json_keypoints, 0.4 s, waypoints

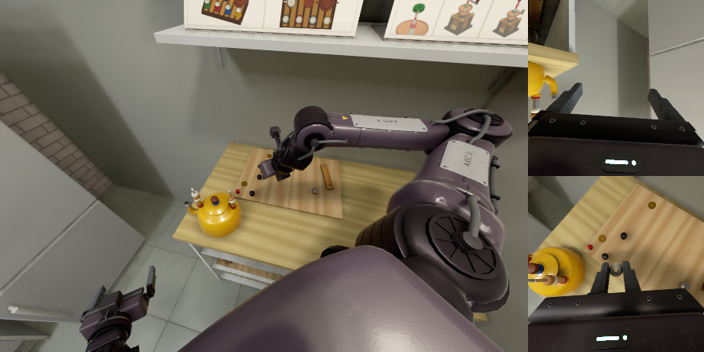R 453 -305 202, 57 -7 -82, -13 -99 0, 22. L 426 202 85, 88 -9 -47, 16 98 9, 110. Base. Head -35 48. Camera 117 -47 649, 55 -38 -74, -57 -82 0
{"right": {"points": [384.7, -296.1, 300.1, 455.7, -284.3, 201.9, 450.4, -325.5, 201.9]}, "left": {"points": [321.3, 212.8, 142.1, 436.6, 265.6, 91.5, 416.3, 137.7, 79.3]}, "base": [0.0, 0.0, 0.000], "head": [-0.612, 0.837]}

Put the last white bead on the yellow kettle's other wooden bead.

{"right": {"points": [375.9, -153.2, 323.9, 444.1, -142.9, 225.2, 444.2, -163.1, 225.2]}, "left": {"points": [321.4, 214.4, 141.8, 436.7, 267.0, 91.1, 416.4, 139.2, 79.0]}, "base": [-0.1, -0.1, 0.000], "head": [-0.610, 0.837]}
